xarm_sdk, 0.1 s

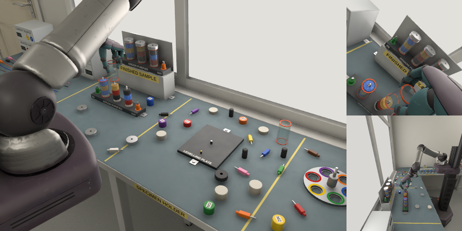R 485 506 171, 0 0 -100, 93 37 0, 32, tips 15 23 124, 24 70 125, 6 70 125, -10 43 56, -22 41 51. Base. Camera -9 -525 665, 51 67 -55, 78 -62 -4
arm.set_servo_cartesian([485.0, 506.0, 170.6, -180.0, -0.2, 111.8])
arm.set_gripper_position(281)
arm.move_thumb(15.1, 23.0, 124.0)
arm.move_index(24.2, 69.8, 125.2)
arm.move_middle(6.0, 69.9, 124.8)
arm.move_ring(-10.1, 43.3, 55.5)
arm.move_little(-21.8, 41.3, 50.7)
base.move(0.0, 0.0, 0.0)

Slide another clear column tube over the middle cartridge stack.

arm.set_servo_cartesian([483.4, 507.3, 160.3, -180.0, -0.3, 112.0])
arm.set_gripper_position(152)
arm.move_thumb(16.1, 33.3, 121.7)
arm.move_index(22.7, 64.9, 124.2)
arm.move_middle(6.0, 64.4, 123.3)
arm.move_ring(-10.4, 42.8, 55.6)
arm.move_little(-21.4, 41.3, 50.7)
base.move(-0.1, 0.1, 0.0)
